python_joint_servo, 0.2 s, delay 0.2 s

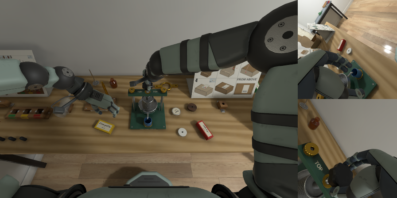R joints 137 -1 43 101 35 -2 -1, 533 8 249, 0 -1 -100, 98 21 0, 46, tips 13 10 105, 20 69 105, 4 68 105, -8 36 48. L joints 153 42 17 123 10 -40 -102, 376 170 250, 0 0 -100, 10 100 0, 46, tips 12 -10 104, 20 -68 105, 5 -69 105, -8 -34 55. Torso joints 821. Base. Head 0 54. Camera 127 2 695, 59 0 -81, 0 -100 0
right.servo_j([2.395, -0.022, 0.756, 1.760, 0.618, -0.029, -0.014])
right.gripper.move(0.046)
right.move_thumb(0.013, 0.010, 0.105)
right.move_index(0.020, 0.069, 0.105)
right.move_middle(0.004, 0.068, 0.105)
right.move_ring(-0.008, 0.036, 0.048)
left.servo_j([2.676, 0.728, 0.301, 2.150, 0.176, -0.700, -1.775])
left.gripper.move(0.046)
left.move_thumb(0.012, -0.010, 0.104)
left.move_index(0.020, -0.068, 0.105)
left.move_middle(0.005, -0.069, 0.105)
left.move_ring(-0.008, -0.034, 0.055)
torso.move(0.821)
base.move(0.000, 0.000, 0.000)
head.move(0.000, 0.943)

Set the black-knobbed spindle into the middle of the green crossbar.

right.servo_j([2.373, -0.227, 0.804, 1.600, 0.955, -0.198, 0.477])
right.gripper.move(0.033)
right.move_thumb(0.013, 0.016, 0.105)
right.move_index(0.019, 0.065, 0.105)
right.move_middle(0.005, 0.065, 0.105)
right.move_ring(-0.008, 0.036, 0.047)
left.servo_j([2.674, 0.725, 0.305, 2.151, 0.175, -0.697, -1.770])
left.move_thumb(0.013, -0.010, 0.104)
left.move_middle(0.005, -0.068, 0.105)
head.move(0.001, 0.940)
